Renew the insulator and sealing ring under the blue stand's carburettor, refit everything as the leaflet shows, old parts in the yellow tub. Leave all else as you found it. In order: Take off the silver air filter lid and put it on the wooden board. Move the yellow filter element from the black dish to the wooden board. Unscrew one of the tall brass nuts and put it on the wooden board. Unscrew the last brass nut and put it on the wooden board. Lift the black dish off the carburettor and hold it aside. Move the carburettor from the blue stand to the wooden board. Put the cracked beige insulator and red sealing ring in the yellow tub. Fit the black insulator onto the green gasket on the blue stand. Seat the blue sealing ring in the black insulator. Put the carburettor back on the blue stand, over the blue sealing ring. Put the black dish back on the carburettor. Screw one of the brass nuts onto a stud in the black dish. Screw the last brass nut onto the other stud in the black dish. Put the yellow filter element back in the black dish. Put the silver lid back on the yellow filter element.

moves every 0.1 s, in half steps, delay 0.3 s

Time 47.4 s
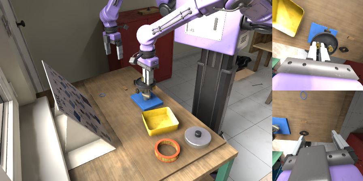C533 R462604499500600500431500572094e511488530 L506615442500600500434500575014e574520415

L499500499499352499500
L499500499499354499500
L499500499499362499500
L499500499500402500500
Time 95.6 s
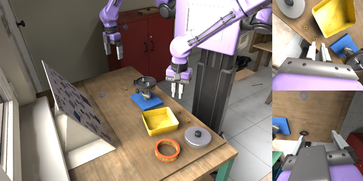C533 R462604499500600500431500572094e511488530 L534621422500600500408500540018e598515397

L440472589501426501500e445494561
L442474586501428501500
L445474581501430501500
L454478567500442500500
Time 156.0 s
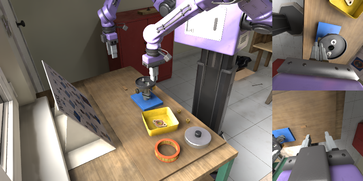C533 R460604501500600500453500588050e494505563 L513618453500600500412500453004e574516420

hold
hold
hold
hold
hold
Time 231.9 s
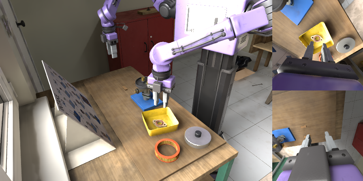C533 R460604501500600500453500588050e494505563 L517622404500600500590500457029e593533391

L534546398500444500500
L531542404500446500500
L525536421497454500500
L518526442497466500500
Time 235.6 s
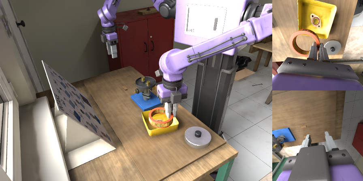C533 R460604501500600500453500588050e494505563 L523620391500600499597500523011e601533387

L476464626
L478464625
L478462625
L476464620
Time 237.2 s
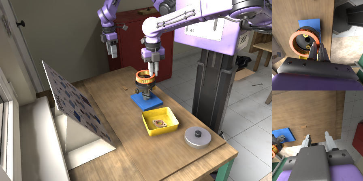C533 R460604501500600500453500588050e494505563 L512610450500600500597500523011e578526406

L499522499
L500524500
L500524500
L500520500
L500514500
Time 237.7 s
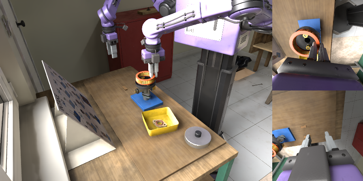C533 R460604501500600500453500588050e494505563 L512612449500600500597500523011e578527406

hold
hold
hold
L500502500500500500514
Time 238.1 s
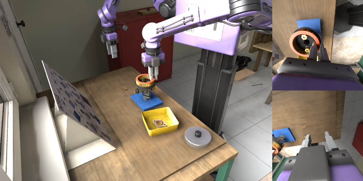C533 R460604501500600500453500588050e494505563 L512616450500600500597500523011e577529406

L500502500500500500513
L500500500
hold
hold
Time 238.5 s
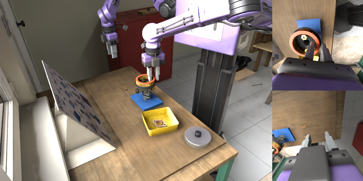C533 R460604501500600500453500588050e494505563 L512616450500600500597500523025e577529406

hold
L500480500
L501462499
L503444494
L510442487500500500516
L520460469
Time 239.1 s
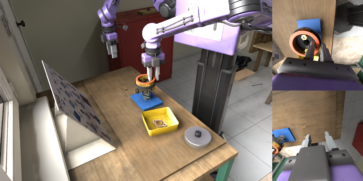C533 R460604501500600500453500588050e494505563 L512615450500600500597500523024e577529406

L531486449
L542516423e551494457
L552536405
L559548395
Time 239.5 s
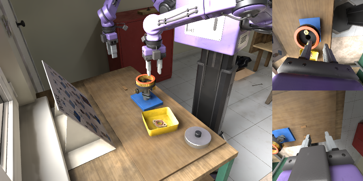C533 R460604501500600500453500588050e494505563 L514606447500600500597500523040e581524405

L563552391
L563552391
L565552389
L563552391
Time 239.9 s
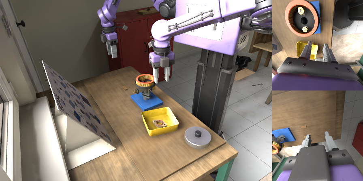C533 R460604501500600500453500588050e494505563 L521611433500600500597500523040e590524397

L563554391
L562554389
L562552389
L562550389
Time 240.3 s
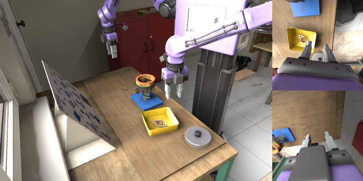C533 R460604501500600500453500588050e494505563 L532620414500600500597500523040e603528388

L559548395
L551540415
L538530436
L522518463
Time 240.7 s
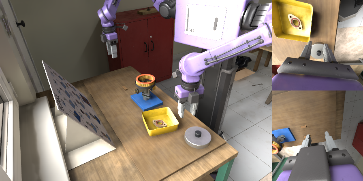C533 R460604501500600500453500588050e494505563 L542629395500600500597500523040e615533383

hold
hold
hold
L499510499
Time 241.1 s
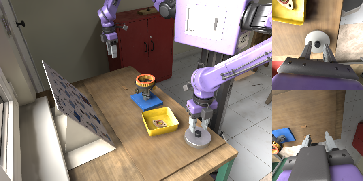C533 R460604501500600500453500588050e494505563 L550635382500600500597500523040e621536381

L499522499
L499534501
L499534501
L500524500
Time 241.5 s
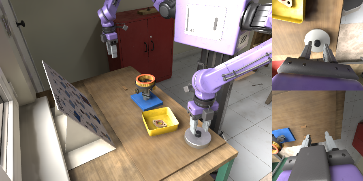C533 R460604501500600500453500588050e494505563 L550635382500600500597500523040e621536381

hold
hold
hold
L500500500500500500460
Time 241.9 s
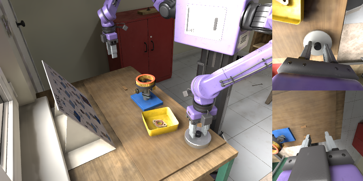C533 R460604501500600500453500588050e494505563 L550641382500600500597500523040e619539381

hold
hold
hold
hold
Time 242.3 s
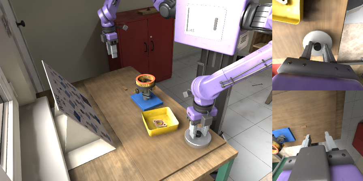C533 R460604501500600500453500588050e494505563 L550641382500600500597500523023e619539381

hold
L500480503
L499460504
L490438516
L477428531
L459428555
L444434577
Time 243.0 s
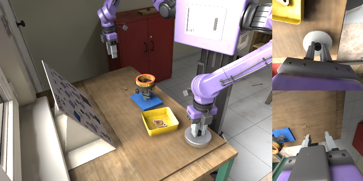C533 R460604501500600500453500588050e494505563 L550639382500600500597500523023e620538381

L434440592
L430442596
L428440598
L427440599
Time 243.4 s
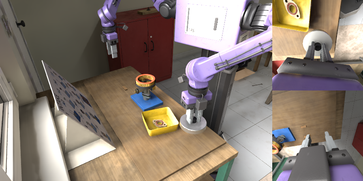C533 R460604501500600500453500588050e494505563 L544627390500600499597500523023e617532383

L427440599
L428442601
L428442601501500501500
L428442601
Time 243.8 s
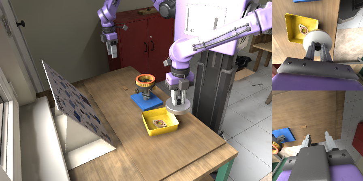C533 R460604501500600500453500588050e494505563 L532617406500600499597500523023e606527387

L428442601
L430444599
L432452594
L437464587
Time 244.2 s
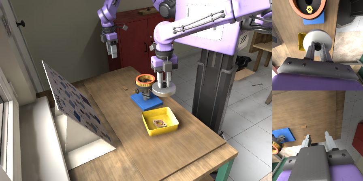C533 R460604501500600500453500588050e494504563 L519607424500600500597500523023e593523395

L449490571
L462518552e456512541
L477540531
L487548516
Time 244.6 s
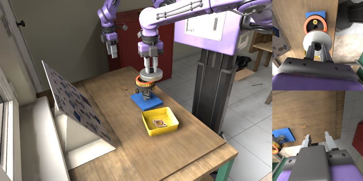C533 R460604501500600500453500588050e494504563 L508598440500600500597500523023e581522406

L496536504
L499520501
hold
hold
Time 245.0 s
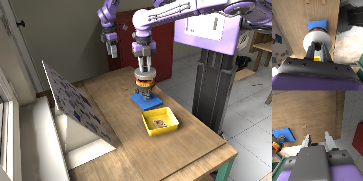C533 R460604501500600500453500588050e494504563 L502603447500600500597500523023e575524411

hold
L503508500
L503518500
L503526500
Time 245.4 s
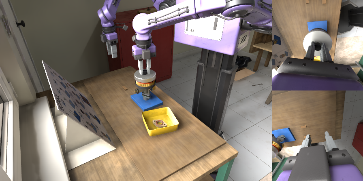C533 R460604501500600500453500588050e494504563 L502605447500600500597500523023e574526411

L501528499
L500526500
L500522500
L500520500
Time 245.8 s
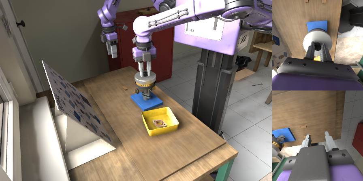C533 R460604501500600500453500588050e494504563 L503609447500600500597500523023e574527411

L501520499
L501522499
L500520500
hold
